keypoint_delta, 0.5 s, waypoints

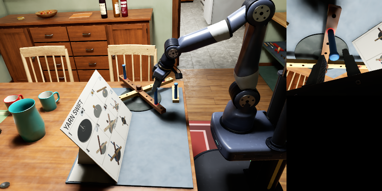R 31 550 929, -33 93 18, -50 0 -87, 35. Base. Camera 721, -3 54 84, 100 6 0

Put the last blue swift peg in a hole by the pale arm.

R518482505500500500499500501 B500500500
